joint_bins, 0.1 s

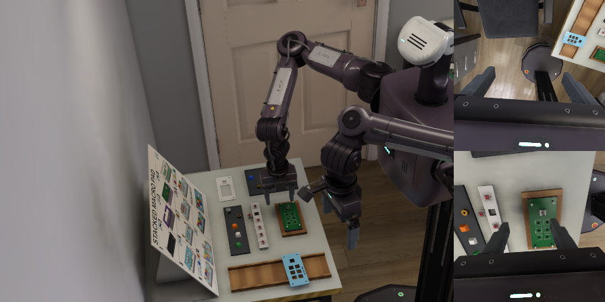R joints 95 68 -120 120 -66 -11 62, 361 -287 76, 0 0 -100, -98 22 0, 66. L joints 161 35 -130 112 -80 52 151, 402 193 443, 0 0 -100, 0 -100 0, 110. Torso joints 775. Base. Camera 877 1077 1532, -20 -74 -65, -94 33 -9

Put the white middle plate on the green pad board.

133 131 125 114 128 135 113 154 128 128 128 127 127 129 127 255 127 128 128 128
